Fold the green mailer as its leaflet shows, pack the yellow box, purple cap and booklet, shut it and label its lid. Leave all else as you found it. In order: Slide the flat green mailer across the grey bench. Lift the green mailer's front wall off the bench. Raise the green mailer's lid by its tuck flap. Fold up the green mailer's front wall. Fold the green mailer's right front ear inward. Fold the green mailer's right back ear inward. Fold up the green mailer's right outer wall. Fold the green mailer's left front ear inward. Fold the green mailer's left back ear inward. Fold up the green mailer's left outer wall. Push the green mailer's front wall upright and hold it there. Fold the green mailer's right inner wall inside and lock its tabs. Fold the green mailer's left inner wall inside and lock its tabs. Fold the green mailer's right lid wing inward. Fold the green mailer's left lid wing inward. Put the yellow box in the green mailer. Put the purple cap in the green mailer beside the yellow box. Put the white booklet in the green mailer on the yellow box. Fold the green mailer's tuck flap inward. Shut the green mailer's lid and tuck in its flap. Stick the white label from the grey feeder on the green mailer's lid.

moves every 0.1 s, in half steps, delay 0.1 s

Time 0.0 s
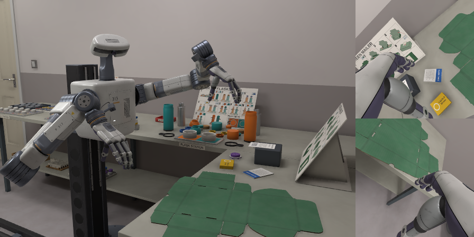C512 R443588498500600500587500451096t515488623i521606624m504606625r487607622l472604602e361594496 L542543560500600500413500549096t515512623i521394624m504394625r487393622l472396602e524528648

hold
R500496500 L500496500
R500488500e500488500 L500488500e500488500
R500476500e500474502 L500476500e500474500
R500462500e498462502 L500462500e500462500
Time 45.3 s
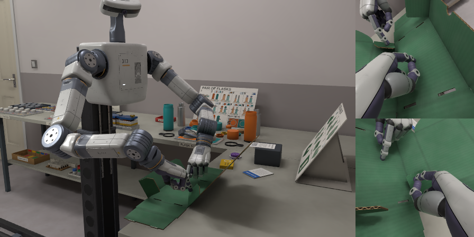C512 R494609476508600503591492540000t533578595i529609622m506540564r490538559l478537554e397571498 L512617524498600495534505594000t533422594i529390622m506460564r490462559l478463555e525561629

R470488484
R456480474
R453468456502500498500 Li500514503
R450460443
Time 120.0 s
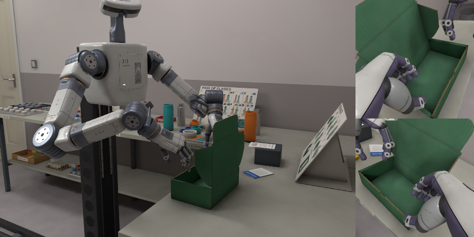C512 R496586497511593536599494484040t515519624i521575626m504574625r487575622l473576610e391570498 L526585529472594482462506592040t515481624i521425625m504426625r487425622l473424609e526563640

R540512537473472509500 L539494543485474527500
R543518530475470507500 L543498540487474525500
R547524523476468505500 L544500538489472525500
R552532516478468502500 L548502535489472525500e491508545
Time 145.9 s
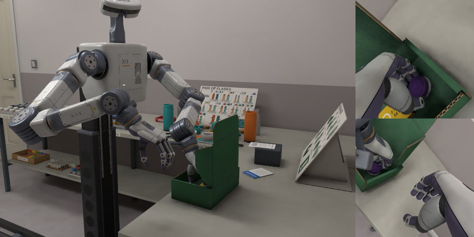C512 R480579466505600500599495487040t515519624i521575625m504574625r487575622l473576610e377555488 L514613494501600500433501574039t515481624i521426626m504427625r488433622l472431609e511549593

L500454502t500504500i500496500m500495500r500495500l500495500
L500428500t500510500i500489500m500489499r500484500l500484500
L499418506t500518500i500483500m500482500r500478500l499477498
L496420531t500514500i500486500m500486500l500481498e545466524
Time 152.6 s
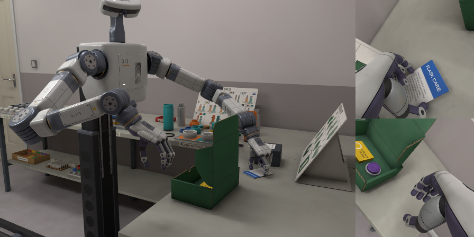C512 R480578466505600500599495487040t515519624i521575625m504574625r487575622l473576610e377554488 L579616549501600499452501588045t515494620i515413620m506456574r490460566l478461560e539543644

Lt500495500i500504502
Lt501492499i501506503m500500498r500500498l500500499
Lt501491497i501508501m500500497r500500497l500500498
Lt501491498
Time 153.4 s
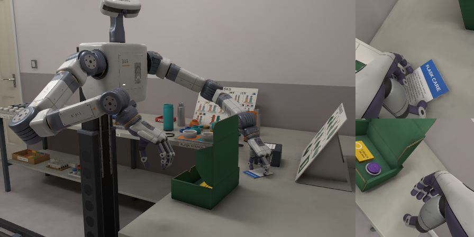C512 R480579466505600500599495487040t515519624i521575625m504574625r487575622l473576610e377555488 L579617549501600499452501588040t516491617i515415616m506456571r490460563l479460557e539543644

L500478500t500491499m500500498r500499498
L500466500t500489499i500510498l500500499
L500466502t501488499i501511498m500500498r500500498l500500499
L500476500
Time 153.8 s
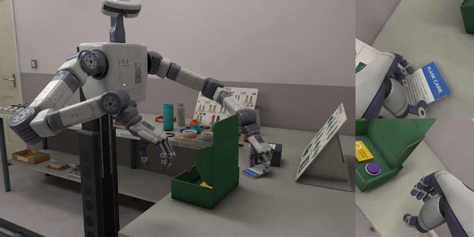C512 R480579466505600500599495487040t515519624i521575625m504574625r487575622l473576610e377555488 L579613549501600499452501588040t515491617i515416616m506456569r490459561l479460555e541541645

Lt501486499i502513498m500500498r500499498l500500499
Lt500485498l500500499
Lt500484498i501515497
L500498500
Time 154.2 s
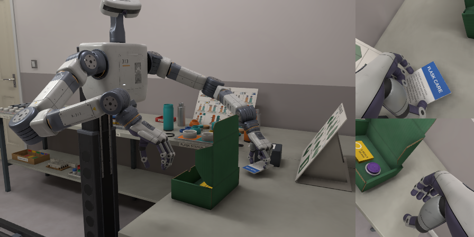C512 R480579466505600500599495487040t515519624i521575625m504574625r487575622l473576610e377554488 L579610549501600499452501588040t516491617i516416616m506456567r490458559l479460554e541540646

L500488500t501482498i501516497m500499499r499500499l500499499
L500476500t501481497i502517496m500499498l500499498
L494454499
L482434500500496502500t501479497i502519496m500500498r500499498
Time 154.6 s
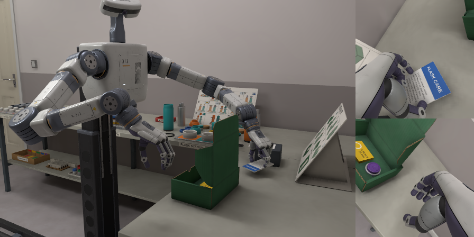C512 R480579466505600500599495487040t515519624i521575625m504574625r487575622l473576610e377554488 L579607549501600499452501588040t515491617i515416616m506455566r490458558l478459553e542539647

L453432497500486502500
L424446497500478500500t501478496i502520495l500500499
L404464497500474500500e502496510
L397474496502472500500e500502498
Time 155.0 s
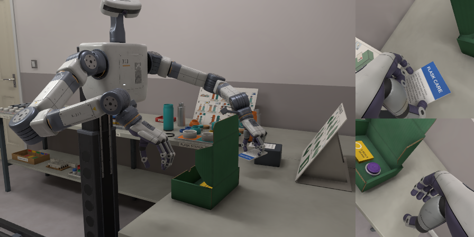C512 R480579466505600500599495487040t515519624i521575625m504574625r487575622l473576610e377554488 L570595549500600499444501583040t516491618i515416616m506455564r490457557l478459552e543535651

L395480496502470502500e497512484
L395482494500470502500e495516473
L395482494500472502500
L394484491500472502500
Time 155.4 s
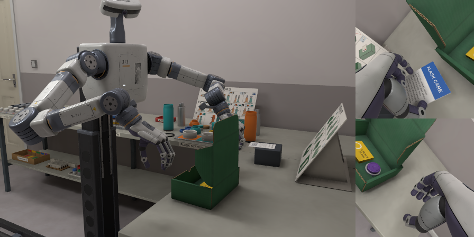C512 R480579466505600500599495487040t515519624i521575625m504574625r487575622l473576610e377555488 L548590548500600499428501569040t516491617i515416616m506455564r490457557l478459551e542537649

L399486475502476502500
L409488455502482500500
L427494429502490500500e473510397
L442500412e469504396
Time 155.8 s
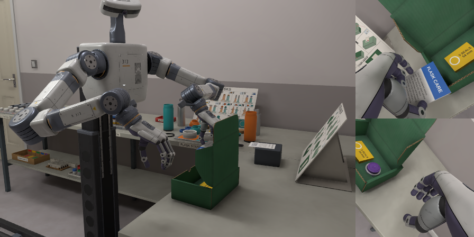C512 R480578466505600499599495487040t515519624i521575625m504574625r487575622l473576610e377555488 L527586543500600499417501556040t516491617i515416616m506455564r490457557l478459551e539541635

L462506404e464500401
L480514402e460500412
L515526411e466498433
L542540426498500500500
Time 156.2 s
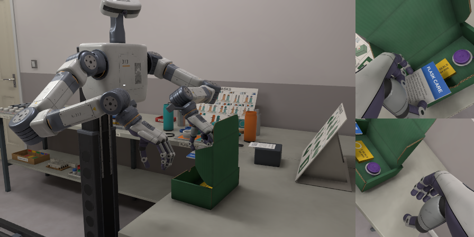C512 R480579466505600500599495487040t515519624i521575625m504574625r487575622l473576610e377555488 L518588524500600501416500554040t516491617i515416616m506455564r490457557l478459551e532542614

L545560450
L531576471
L516582487
L505574497e481528498
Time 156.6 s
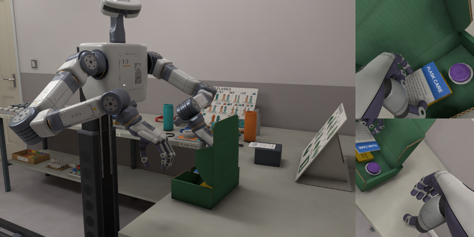C512 R480579466505600500599495487040t515519624i521575625m504574625r487575622l473576610e377555488 L526599512500600500416500554040t516491617i515416616m506455564r490457557l478459551e526545607

L500554502e488520500
L502530502e494510501
L500518502500500500500
L500508500
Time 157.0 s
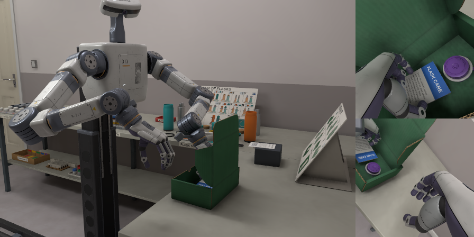C512 R480579466505600500599495487040t515519624i521575625m504574625r487575622l473576610e377555488 L526611512500600500416500555040t516491617i515416616m506455564r490457557l478459551e523549606

L500504500
hold
hold
Rt500504500i500495500m500495500r500495500l500497500 Lt500488499i501511499
L500494502t501500500i500500501
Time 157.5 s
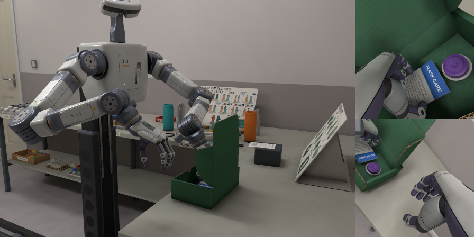C512 R480579466505600500599495487040t515519624i521574625m504574625r487575622l473576610e377555488 L526612512500600500416500554040t516491617i515416616m506455564r490457557l478459551e523549606

Rm500495500r500495500l500497500 L500474502t500502504i500498504
R500498500t500503500i500497500l500497500 L498452502t500504506i500498506
R500490502t500506499i500497499m500498499 L495430503t499507507i500495508m500501503r500501502l500500501
R503476505t500502500i500499500m500499500 L487418509500504498500t499505503i500494505m500501506r500502504l501501504e526466507
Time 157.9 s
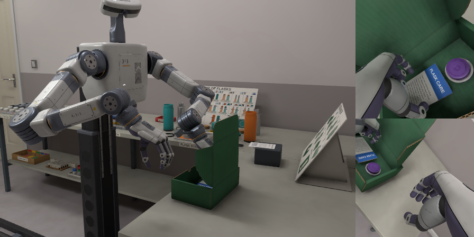C512 R480578466505600500599495487030t515524624i521569625m504569625r487569622l473572610e377555488 L526605512500600500416500554045t516494622i515414621m506456564r490457557l478459551e524548607

R506452509t500506499i500497500m500498500 L471420528497514496500t501503501m500500506r500501503l500501503e536468526
R509432513t500498501i500502501m500501501 L457434549495524495500t501501500m500500506r500503504l501502505e540478547
R512412518t500506499i500497499m500498499 L459454561495532493500t500501500m500500505r500501505l500500503
R515402524t500497501i500501500m500501500 L471470561495536493500
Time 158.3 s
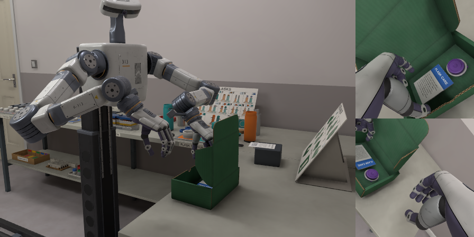C512 R481567468505600500599495487025t515527624i521568625m504568625r487569622l473571610e380552486 L519589519503600497423505564051t516498624i515408625m506456571r490460561l478460556e531542612

R526404527500502500500 L491484555495538495500m500500502r500499503l501500502
R541416533500506500500 L505492548493538497500r500500502l500500502
R563434540500510500500 L517498544496538499500
R579454547500512498500 L523500542496538499500r500500501l500500501
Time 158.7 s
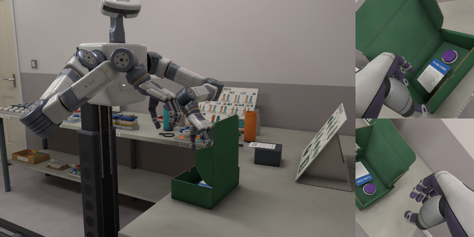C512 R488548474506600499599494484027t515525624i521568625m504568625r487569622l473571610e391547480 L518586530506599491444511582051t515499624i515408625m506457574r490460565l478460558e538540628

R588472552500514498500 L527498542496538499500e522474579
R588484552500514498500 L524500540494536499500e519470576
R590488551500514498500 L524500538494536499500l501501500
R592490551500514498500 L525502536494538499500
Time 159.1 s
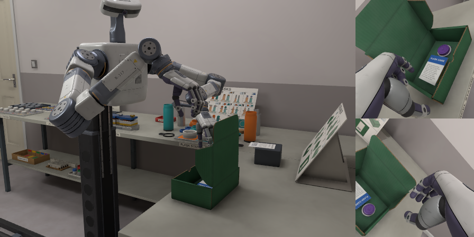C512 R506542485506600498596493474028t515525625i521568625m504568625r487569622l473571610e413546480 L523586538504599486468514594051t515499624i515408625m506456574r490460566l478460559e543535644

R594490553500516498500 L529504531494538499500
R592490553500516498500 L528508527494538499500
R590492551499514496500 L527508525494538499500
R585494546497512496500 L527508521494538501500
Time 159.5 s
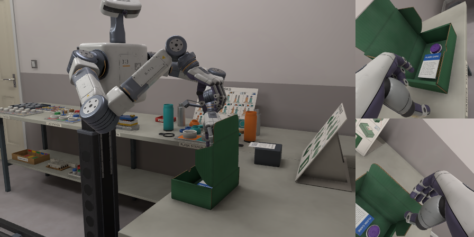C512 R526540496507600498593493464028t515525625i521568625m504568625r487569622l473571610e434545486 L528587545500598481495519598051t515499624i515408625m506456574r490460566l479461559e545529656

R568502535498510498500 L525508515494536501500
R549508523 L527508513494532499500e501488506
R533512514 L524510509494530499500e495524513
R522508508 L520510510494530501500e492540510
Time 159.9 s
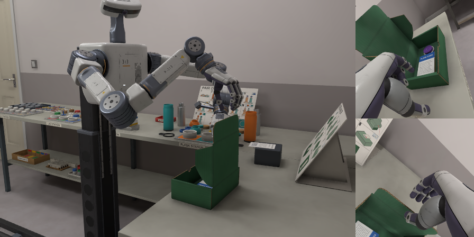C512 R539541503507600496591492459028t515525625i521568625m504568625r487569622l473571610e448542493 L534589548496597478519523596051t515499624i515408625m506456574r490460566l479461559e546521658

R511506506 L516506507496526501500e491540506
L511504506496518501500e493530504
hold
L502500500498504500500
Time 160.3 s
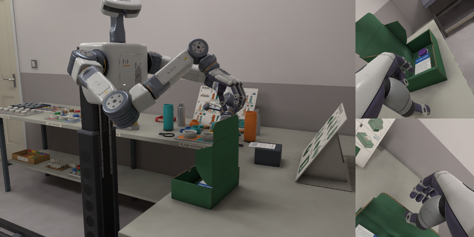C512 R541542504508600496591491459028t515525625i521568625m504568625r487569622l473571610e449542494 L537590549491597475533526591051t515499624i515408625m506456574r490460566l479461559e544528660

hold
hold
hold
L498500500t500501500i501498500m500500501
Lt500504500i502495501m499499514r500500504l500500502
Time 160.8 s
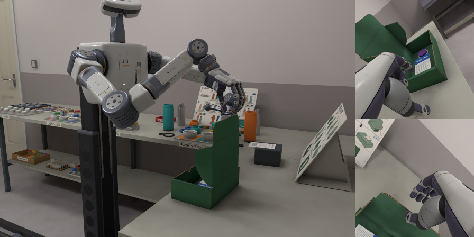C512 R541542504508600496591491459028t515525625i521568625m504568625r487569622l473571610e449542494 L537590549491596475534526590051t515499624i515408625m506456574r490460566l479461559e544529660

Lt500509500i504490500m498485536r499497528l502504514
Lt500511499i505492500m498453548r497469552l499488540
Lt500510499i505492499m499441537r497442550l494456547
Li503495499m500452516r499442529l491436530
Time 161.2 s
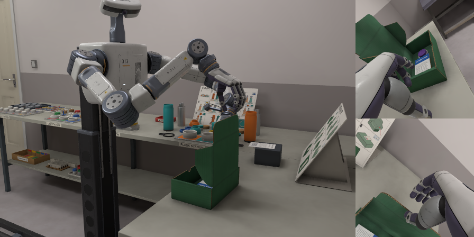C512 R541542504508600496591491459028t515525625i521568625m504568625r487569622l473571610e449542494 L537590549491596475534526590079t515508624i519398625m504431619r488449607l479461587e544529660

Lm500476501r500459505l494445505
Lt500501500m500491499r500482498l499477495
Ll500490495
hold
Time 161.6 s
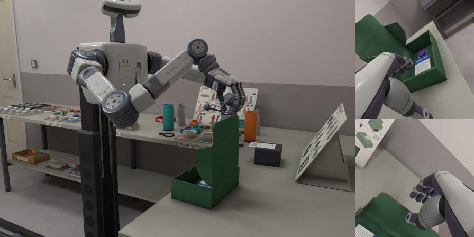C512 R541542504508600496591491459028t515525625i521568625m504568625r487569622l473571610e449542494 L537590549491596475534526590096t515513623i521394624m504394625r487395622l473402605e544529660

Lr500499500
R502504500 L502502500500502500500r500499500
R502512500500496500500 L504508497500506500500
R502522500500494500500 L509516492502512500500
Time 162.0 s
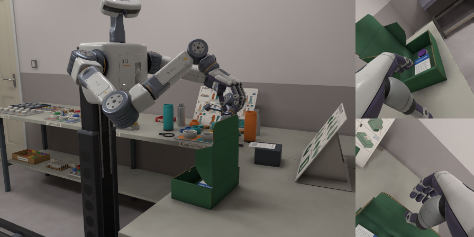C512 R541542504508600496591491459028t515525625i521568625m504568625r487569622l473571610e449542494 L537591549491596475535526590096t515512623i521394624m504393625r487393622l472398604e544529660

R502530500 L512526487502520500500
R502536500502498500500 L511534485500524500500
R500536500 L511538485500522500500
R500528500500498500500 L508536488500516500500
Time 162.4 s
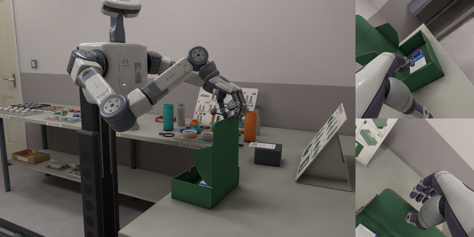C512 R542549504508600497592491462028t515525625i521568625m504568625r487569622l473571610e447546495 L539596547487597477548526584096t515512623i521394624m504393625r487393621l472398604e543535654

R500518500 L503532495
R500510500 L500524500
L500518500
L500514500
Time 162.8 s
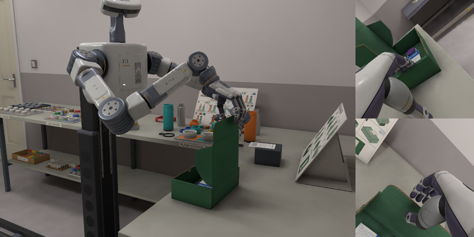C512 R542552504508600497592491462028t515525625i521568625m504568625r487569622l473571610e446548495 L540602546486596478552526581096t515512623i521394624m504393625r487393621l472398604e541540649

L500516500m499502501
hold
hold
Lm499503502
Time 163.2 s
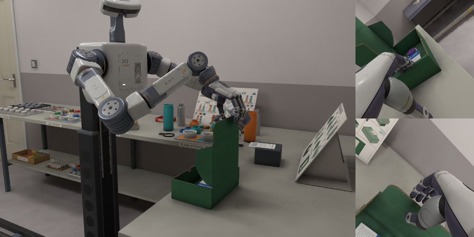C512 R541552505508600497592491462028t515525625i521568625m504568625r487569622l473571610e446548495 L540602546486596476552528581096t515512623i521394624m505392624r487393621l472398604e541541649

Lm499504502
hold
R501500496
R501500496 Lm499505501
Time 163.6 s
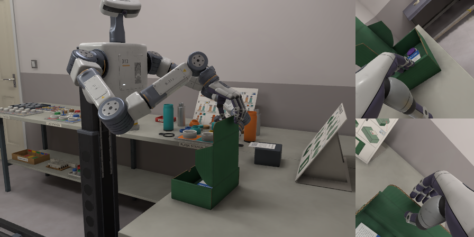C512 R541552504508600497592491462028t515525625i521568625m504568625r487569622l473571610e446548495 L540603546485596476552528581096t515512623i521394624m504392625r487393621l472398604e540541649

hold
L500512500i499501500m499506501
Lm500506502
hold
L500516502
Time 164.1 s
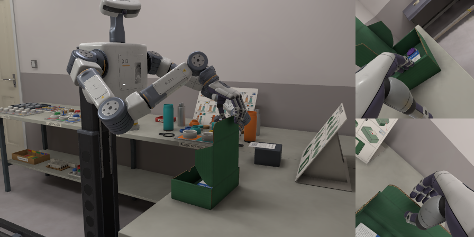C512 R541552504508600497592491462028t515525625i521568625m504568625r487569622l473571610e445548495 L540603545485596476552528581096t515512623i521394624m503392625r487393621l472398603e540541649

L500518502i500502501m500507502
L500518502
Lm500508502
L500518500
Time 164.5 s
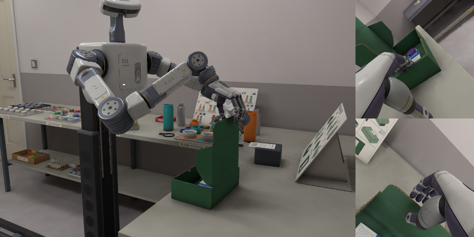C512 R541552504508600497592491462028t515525625i521568625m504568625r487569622l473571610e445548495 L540603546485596475552529581096t515512623i521393624m504392625r487393621l472398603e540542649

R504502497 Li501502501m500509502
Rt500506500i500496500m500495500r500495500l500496500
L500522502
Ri500496500m500495500r500495500l500496500 Lm500509502
Rt500505500i500495500m500495500r500495500l500495500 L500524502i500502501m500510502
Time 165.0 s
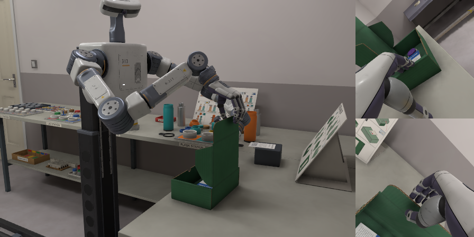C512 R541552504508600497592491462019t515530625i521565625m504564625r487565622l473568610e446548495 L540603545485596475552529580096t515512623i521394624m504392625r487393621l472398603e540542649

Rt500505500m500495500r500495500l500495500
Ri500495500m500495500r500495500l500494500
Rt500505500i500495500m500495500r500495500l500494500 L500526502m500511502
Rt500505500i500495500m500495500r500495500l500494500 Li500503501
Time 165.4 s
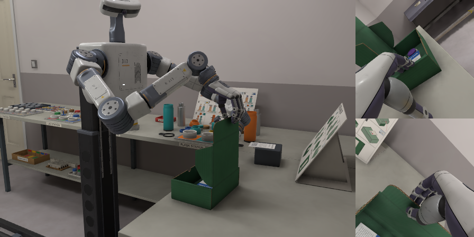C512 R541552504508600497592491462009t515535625i521560625m504558625r487559622l473562610e446548495 L540603545485595474552530580096t515512623i521394624m504392625r487393621l472398603e540542649

Rt500505500i500495500m500495500r500495500l500494500
Rt500505500i500495500m500495500r500495500l500494500 Lm500512502
Rt500501500i500497500m500498500r500494500l500494500
Rt501517493i500491496m501496498 L498526502m500512502
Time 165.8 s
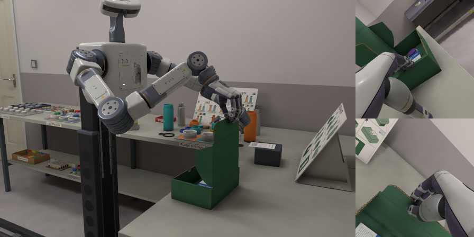C512 R541552504508600497592491462000t515539625i521555626m504553626r487553622l473555610e446548495 L540603545485595474552530580096t515512623i521394624m504392625r487393621l472397603e540543649

Rt504532483i499484492m501493495 Lm500513502
Rt506541475i499478488m501490494e496490489
Rt505538477r501493497e492476479 Li500504501m500513503
Ri499476488m501488494l500499500e489472476
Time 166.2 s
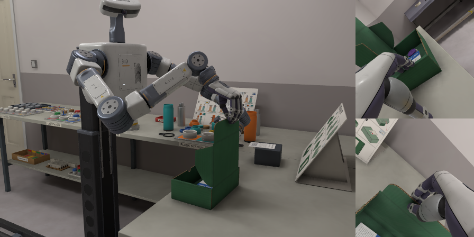C512 R541552504508600496592491462000t516543623i520555625m504553625r487551622l473552610e445547494 L540603545485595474552530580096t515512623i521394624m504393625r487393621l472397603e540543649

R502502498499500496500r502492496 L501528504
R502502498498500492500
R500502500495500485500
R500504500491500477500 Li500505501
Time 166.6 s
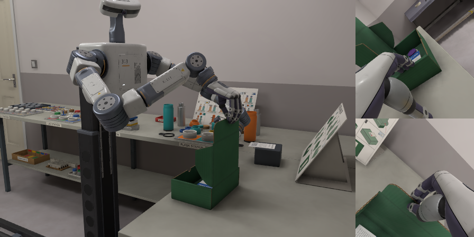C512 R541552504512599495592487463000t517542624i521555625m507553625r488550622l473551610e443544491 L540603545485595474552530580096t515512623i521394624m504393625r487393621l472397603e540543650

R498504500488498472500 Li499506502m500514503
R498506500487498466500 Li499507502
R498506500487500464500e448534496 Li499508502l500498499
R496506501486500462500r501494497l500498499 Li500509502
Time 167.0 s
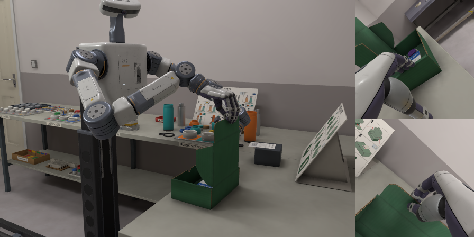C512 R541552504534593487587464466000t517543623i521555625m507553625r488550622l473551610e435551490 L540603545485595473552531580096t515512623i521395624m504393625r487393621l472397603e540543650

R498508500486500462500 L501528504i500510503
R498508500486500462500 Li500510503
R498510502486502462500t503536478m498488493l502497498 Li500511503
R498512502486502462500 Li500511502
